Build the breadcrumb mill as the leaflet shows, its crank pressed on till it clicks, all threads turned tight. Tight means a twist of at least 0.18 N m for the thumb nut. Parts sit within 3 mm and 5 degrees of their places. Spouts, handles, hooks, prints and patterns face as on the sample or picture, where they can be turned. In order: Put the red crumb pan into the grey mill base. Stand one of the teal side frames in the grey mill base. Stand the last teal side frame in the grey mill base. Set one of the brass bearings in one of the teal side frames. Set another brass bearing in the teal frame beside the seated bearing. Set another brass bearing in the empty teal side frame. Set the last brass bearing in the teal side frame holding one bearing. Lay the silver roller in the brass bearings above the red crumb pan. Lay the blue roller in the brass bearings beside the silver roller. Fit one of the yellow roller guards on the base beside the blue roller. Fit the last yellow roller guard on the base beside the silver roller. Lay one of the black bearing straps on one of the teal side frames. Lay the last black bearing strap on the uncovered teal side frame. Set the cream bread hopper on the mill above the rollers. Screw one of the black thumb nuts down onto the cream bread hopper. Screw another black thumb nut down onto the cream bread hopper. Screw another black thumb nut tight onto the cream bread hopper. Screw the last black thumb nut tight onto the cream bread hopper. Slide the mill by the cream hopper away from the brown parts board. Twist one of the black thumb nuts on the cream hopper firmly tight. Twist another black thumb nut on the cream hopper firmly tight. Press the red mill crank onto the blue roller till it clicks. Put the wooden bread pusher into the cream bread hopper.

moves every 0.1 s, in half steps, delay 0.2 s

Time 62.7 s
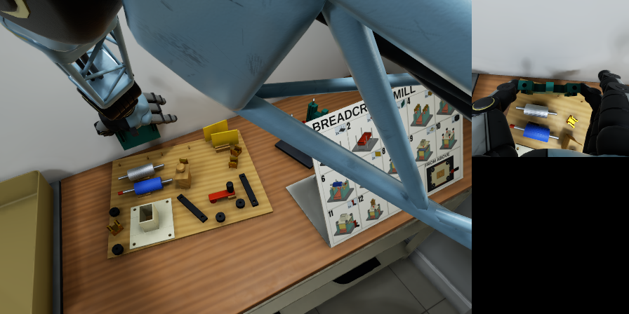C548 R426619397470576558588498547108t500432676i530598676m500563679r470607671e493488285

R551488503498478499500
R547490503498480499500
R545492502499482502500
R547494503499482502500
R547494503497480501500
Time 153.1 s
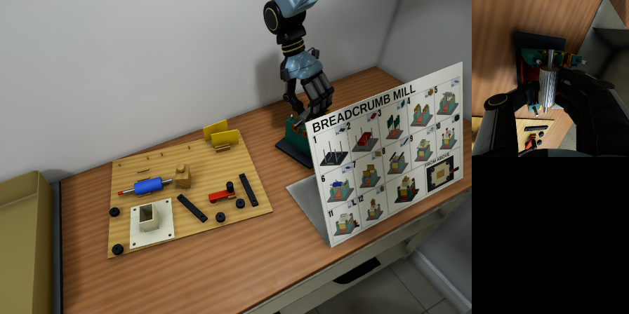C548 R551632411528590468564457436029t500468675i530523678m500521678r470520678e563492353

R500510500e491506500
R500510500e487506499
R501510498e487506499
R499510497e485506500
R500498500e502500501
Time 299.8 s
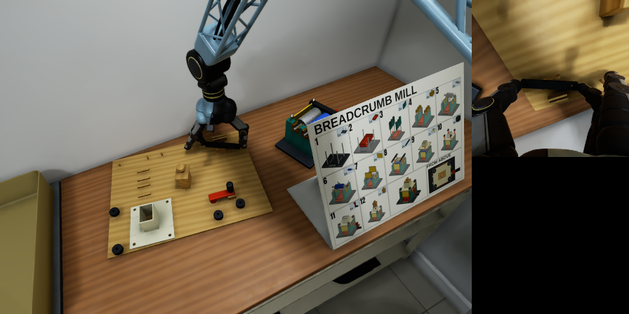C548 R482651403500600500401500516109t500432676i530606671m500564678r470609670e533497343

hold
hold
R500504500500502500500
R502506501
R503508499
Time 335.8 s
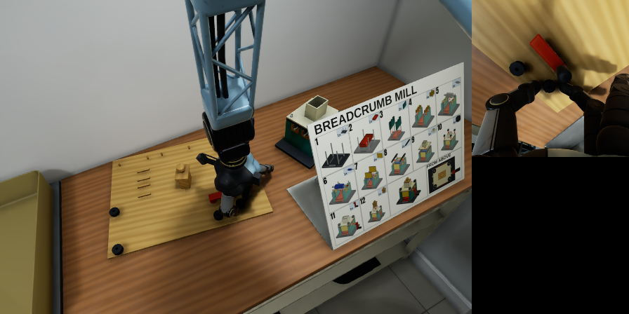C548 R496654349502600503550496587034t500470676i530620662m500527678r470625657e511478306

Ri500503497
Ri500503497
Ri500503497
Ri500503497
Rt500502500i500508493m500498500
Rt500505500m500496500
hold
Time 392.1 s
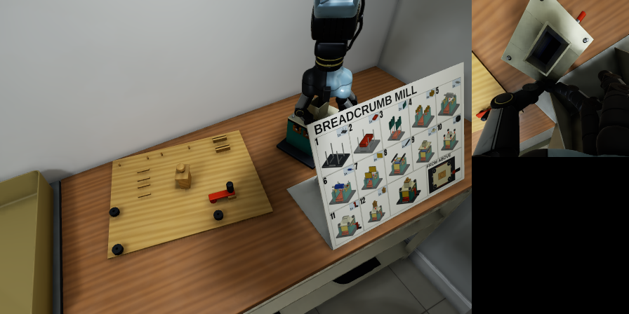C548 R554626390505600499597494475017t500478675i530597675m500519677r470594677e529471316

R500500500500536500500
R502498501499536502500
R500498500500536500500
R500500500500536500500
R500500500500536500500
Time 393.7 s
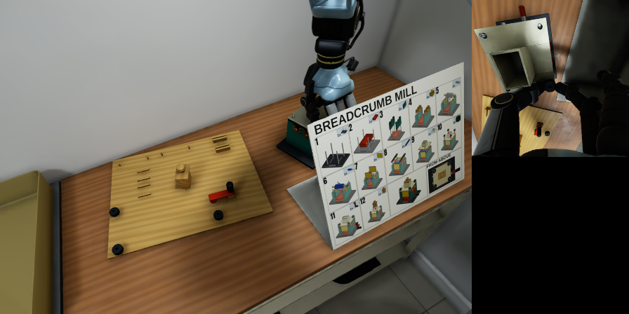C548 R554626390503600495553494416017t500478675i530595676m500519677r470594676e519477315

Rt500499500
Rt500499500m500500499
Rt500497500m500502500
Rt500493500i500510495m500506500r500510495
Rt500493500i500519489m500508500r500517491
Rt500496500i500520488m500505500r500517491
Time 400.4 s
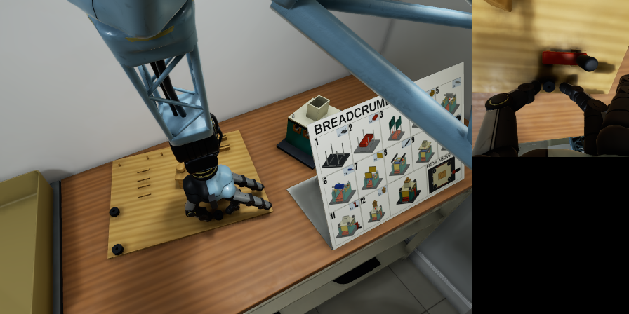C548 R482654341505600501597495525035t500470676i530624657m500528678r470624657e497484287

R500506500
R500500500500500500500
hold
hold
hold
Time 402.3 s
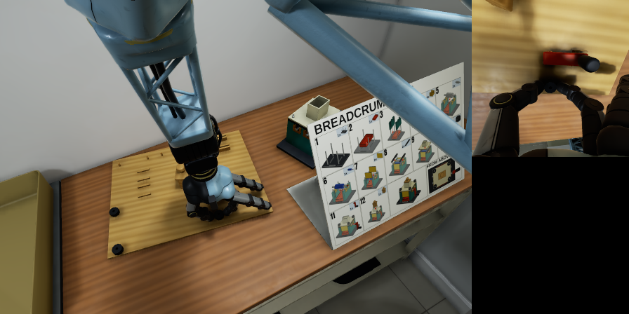C548 R481654341505600501596495526023t500476676i530624657m500522678r470624657e496484287

Ri500492506r500492506
Ri500492506r500492506
Rt500509497i500493505r500492505
R502494501r500492505
R503486499r500492505
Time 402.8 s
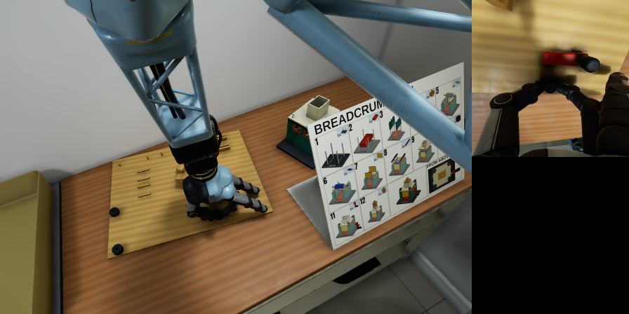C548 R481654341505600501596495526020t500477675i530611669m500520677r470613667e496484287

R503470499i500501499r500492505
R504448502500498500500
R511428509500494500500
R530412522500484500500
R551410538500474500500
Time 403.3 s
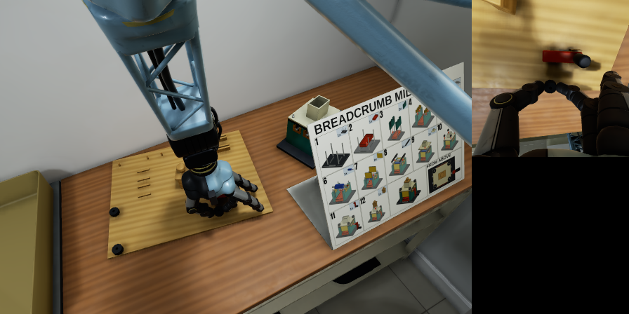C548 R482646342504600501596495527020t500477675i530604673m500520677r470600674e501476283

R574420555500462500500
R589438566499454497500
R597454571499450497500
R599464572500448500500
R599466572500450500500
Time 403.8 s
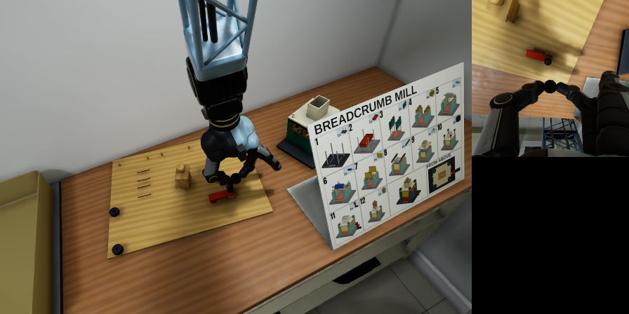C548 R500625355504600503583495556020t500477675i530603673m500520677r470600675e521461290

R597466571501452498500
R593466567501452498500
R593468567499452497500
R595468568498452499500
R593468567500452500500
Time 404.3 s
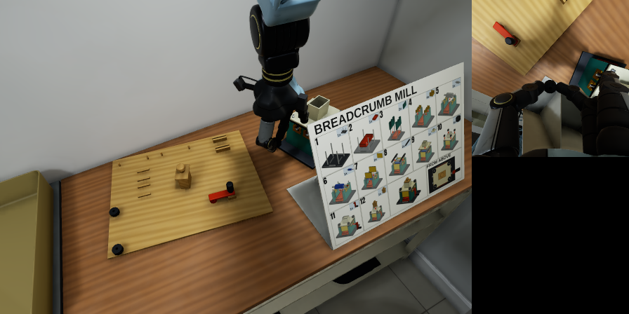C548 R523617372502600504552495585020t500477675i530603673m500520677r470600675e538455301

R593468567500454500500
R593466567500454500500
R593472567500452500500
R591476566500452500500
R586490562501456498500
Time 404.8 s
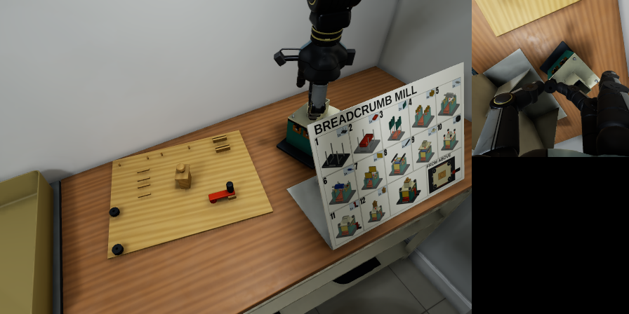C548 R551607392500600504505496600020t500477675i530603673m500520677r470600675e563452313

R578512556501460498500
R561538545500468500500
R541558531500480500500
R521564516502488501500
R508554506
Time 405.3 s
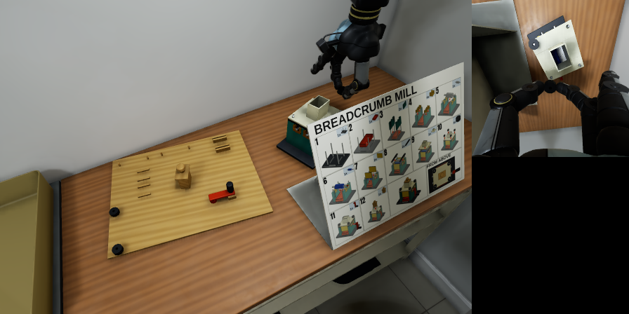C548 R570609406499600503470496595020t500477675i530603673m500520677r470600675e574456323

R503538499
R500524500
R500514500500500500500
R500504500
hold
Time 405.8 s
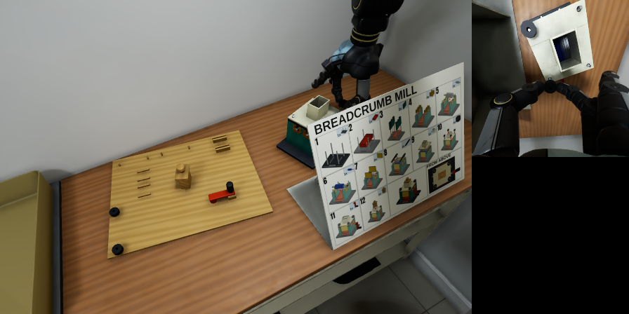C548 R573622408498600504465496594020t500477675i530603673m500520677r470600675e576463332

hold
hold
hold
hold
hold
hold
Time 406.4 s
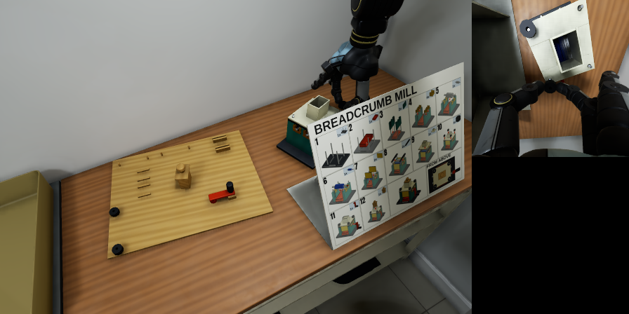C548 R573622408498600504465496594020t500477675i530603673m500520677r470600675e576463332

R496502500499498497500
hold
R496502498
R499502497
R500506500
R499510502
R500512500
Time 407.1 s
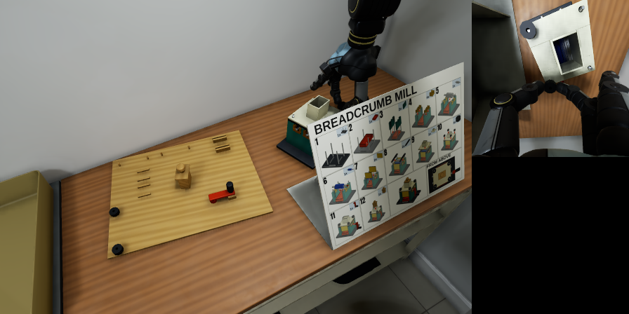C548 R573623408499600503464497593020t500477675i530603673m500520677r470600675e575464332

R501512498
R500512500
R500512500
R500500500
hold
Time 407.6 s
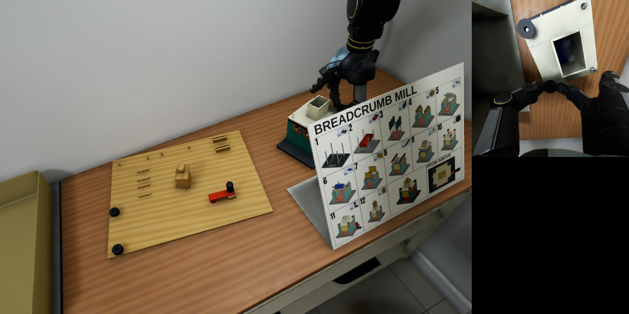C548 R572626408499600503464497593020t500477675i530603673m500520677r470600675e575465334

hold
hold
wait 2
R498500499500502500500
R498500499500514500500
R498502499500526500500
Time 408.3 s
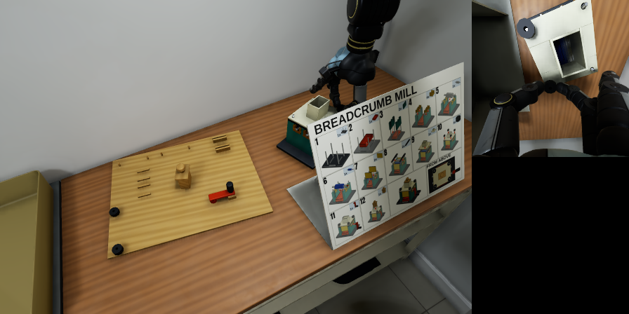C548 R572625408499600503464497593020t500477675i530603673m500520677r470600675e575465334

R498502499500532500500
R500500500500534500500
R500502500500534500500
R500502500500532500500
R498500499500520500500
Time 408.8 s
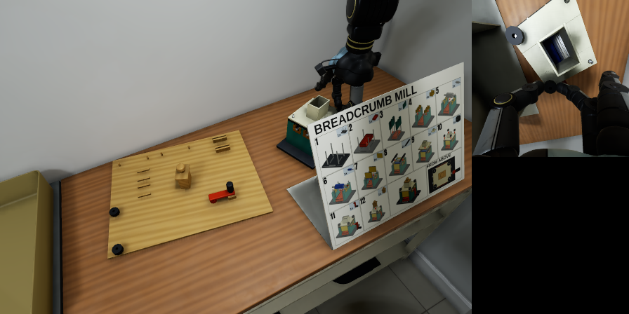C548 R572625408500600504486496599020t500477675i530603673m500520677r470600675e571465333

hold
hold
R502502501502500501500t500506498i500504498m500490497
R501502503504500502500t500502499i500501499m500496499
R504500502t500499500i500499500m500501500
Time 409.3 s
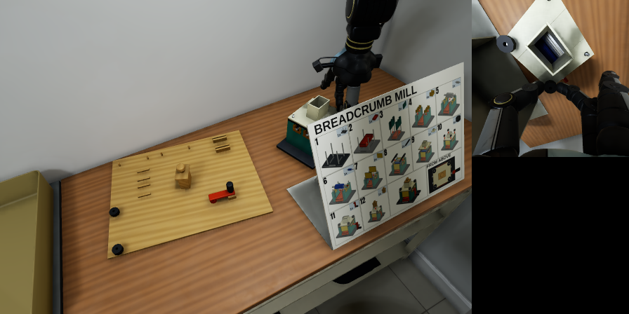C548 R572625408501600504501496600020t500477675i530603673m500520677r470600675e568466333

R507502503i500499501
R513502510t500499500m500501500
R512500516m500501500
R492500514t500499500i500502499m500503500r500503498
R467500510t500501499
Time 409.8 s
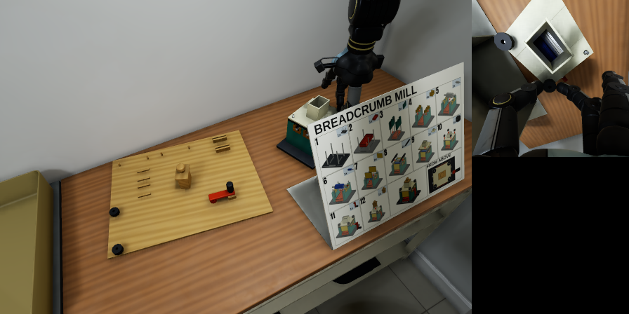C548 R574626409500600505501495600024t500474676i530604673m500522678r470600675e570466334

R461500514t500503499
R470500518
R483500503t500505499
R495500482t500505498
R507500468t500503499i500501499r500502499
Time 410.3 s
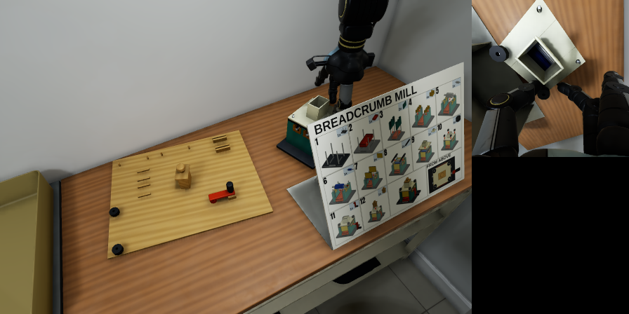C548 R568626412500600505501495600031t500471676i530606672m500524678r470603673e567468334

R522500466t500499500i500509494r500511493
R536500479t500498501i500512491m500501500r500516489
R541500492i500511492r500515489
R540502489r500510492
R530500482i500505496m500495499
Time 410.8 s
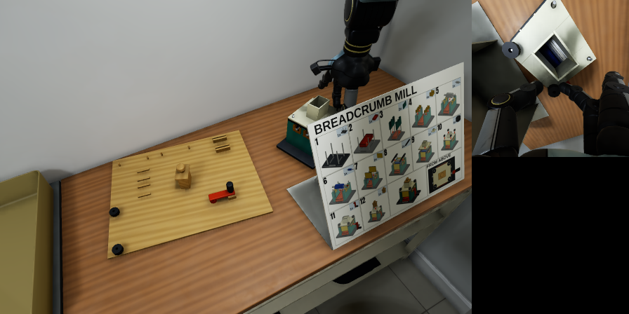C548 R571626406500600506501494600031t500474675i530610669m500528678r470611668e569465332

R517500497i500505496m500495499
R505500518i500505496m500494499
R492502534i500505496m500497500r500501499
R478500534i500505496m500500501r500502498
R464500521i500505496m500502500r500503498
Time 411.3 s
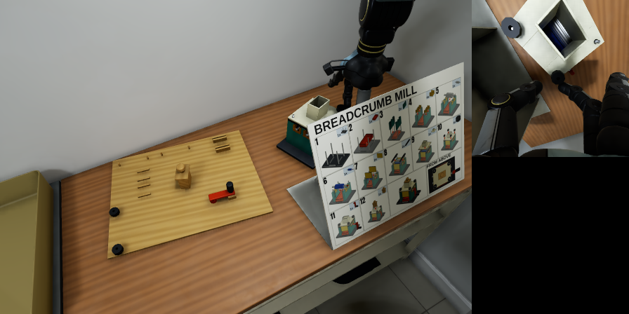C548 R578626407500600505501495600028t500473676i530614666m500524678r470621660e572465333

R458500510t500499500i500505496
R459500513i500505496m500501500
R469500517t500504499i500505496
R477500503t500505499i500505496
R490500483t500505499i500505495
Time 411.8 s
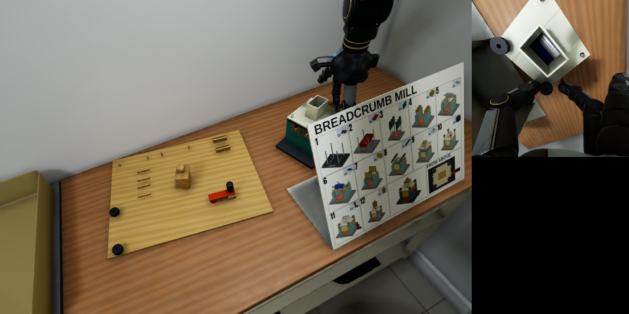C548 R570626411500600505501495600034t500469676i530618663m500526678r470624657e567468335

R507500468i500504496
R522500466t500501500i500504496
R537500475
R543500486t500499500m500492498
R539502486m500492498
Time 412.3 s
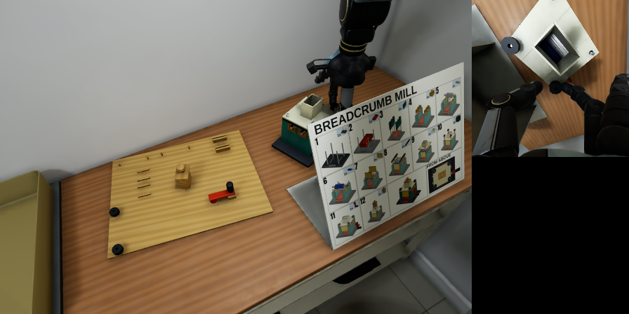C548 R569626407500600506501494600036t500473676i530620661m500533680r470624658e568465332

R526500485m500496499
R511500500m500499500r500500499
R497498521m500501500
R481500524r500501499
R469500515
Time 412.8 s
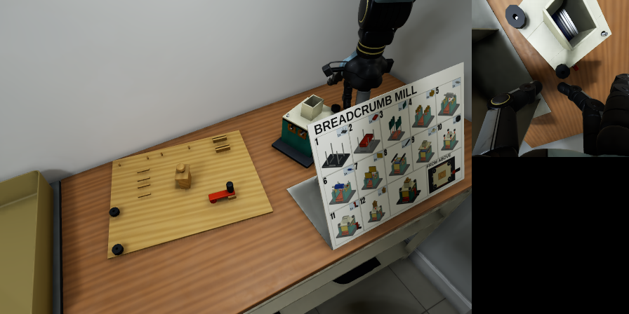C548 R577626404500600505501495600028t500472676i530620661m500524678r470624658e573464332

R478500506
R492500503
hold
hold
hold
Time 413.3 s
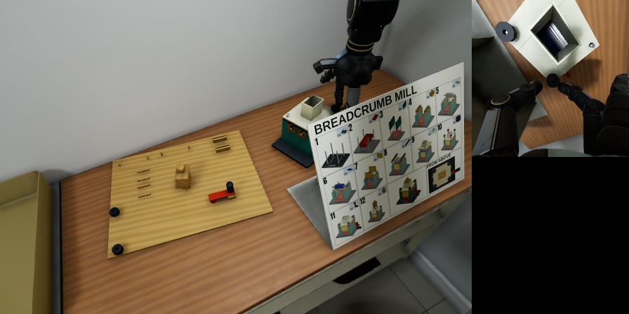C548 R573626408500600505501495600030t500472676i530620661m500525678r470625657e570466333

hold
hold
R487498505
R477498512
R488498517
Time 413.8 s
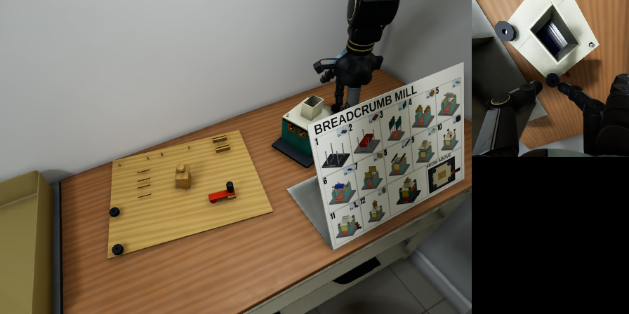C548 R573626408500600505502495600030t500472676i530620661m500525678r470625657e570466333

R504500515
R491500511
R468500508t500502500
R462500512
R471500516t500505499
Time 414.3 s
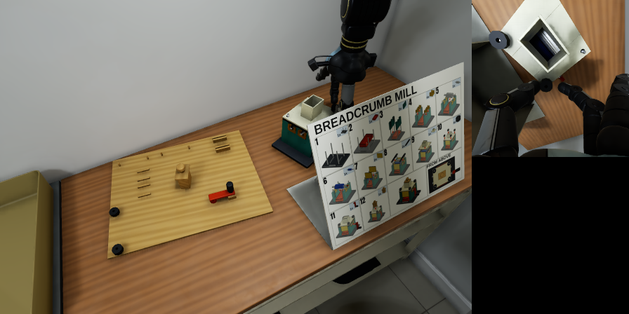C548 R569626411500600505501495600033t500469676i530620661m500525678r470625657e568467334

R486500502t500505499
R494500484t500505499
R507500468
R522500466t500499500
R536500479
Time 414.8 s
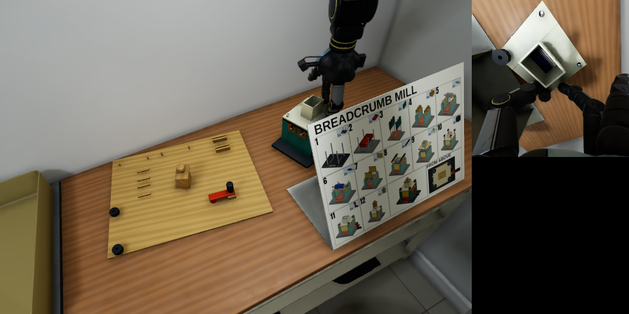C548 R564626411500600505501495600028t500473676i530621661m500525678r470625657e564468334

R542498490
R540500489
R529500484
R516500498
R505500518m500496499
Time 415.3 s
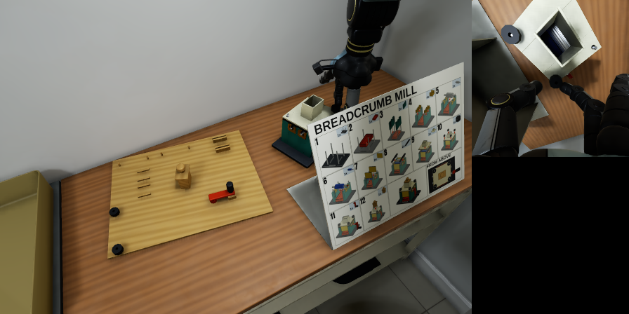C548 R573626406500600505501495600033t500472676i530621661m500528678r470625657e570465332

R491500531m500498500
R479500532
R464500521m500501500
R458500510
R461500514
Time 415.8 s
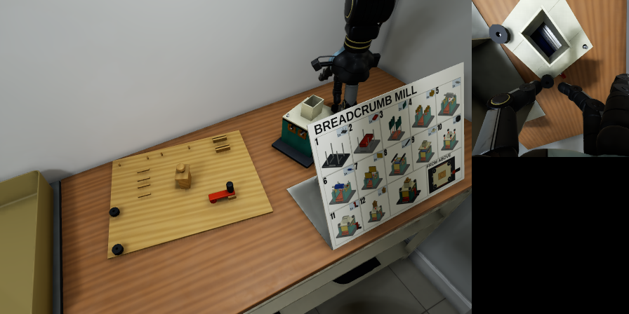C548 R571626411500600505502495600031t500471676i530621661m500525678r470625657e569467334

R471500516t500504499
R484500502t500505499
R495500482
R507498468
R521498468t500501500
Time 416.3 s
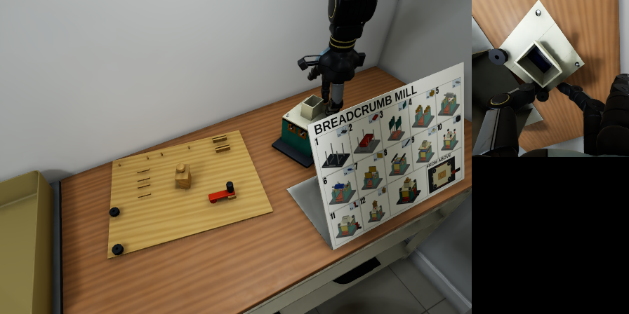C548 R564626412500600505502495600031t500472676i530621661m500526678r470625657e565468335

R536500479t500499500
R543500491
R540502489m500497500
R529502484m500496500
R512500499m500495499
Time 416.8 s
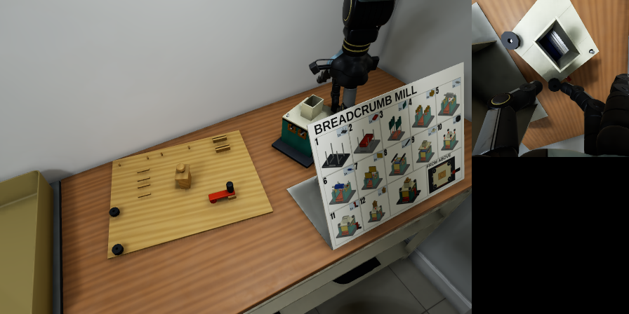C548 R571626407500600505501495600033t500473676i530621661m500529678r470625657e569465332

R496498520m500495499
R479500523
R469500515m500499500
R477498507m500501500
hold
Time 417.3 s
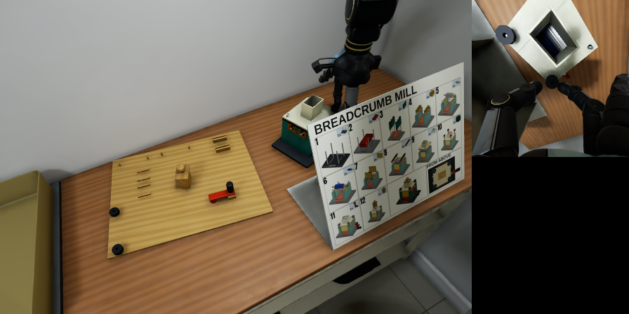C548 R571626409500600505501495600029t500472676i530621661m500524678r470625657e570466333

hold
R500500500
R498500499
hold
hold
